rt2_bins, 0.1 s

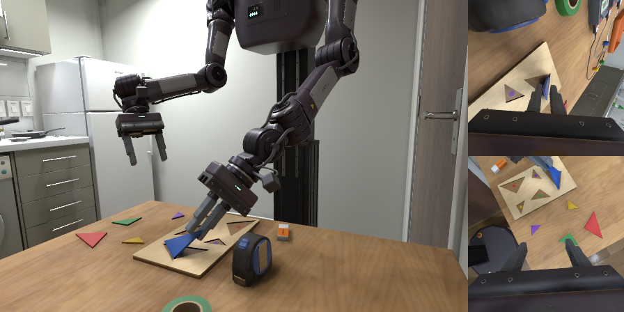R 536 -120 151, 11 44 -89, 97 -26 -1, 70. L 621 127 47, 62 -33 -71, 65 -30 70, 14. Camera 962 474 258, -79 -59 -15, -59 80 -3

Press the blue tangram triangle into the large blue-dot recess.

0 128 128 128 128 128 128 94 125 130 126 128 128 128 223
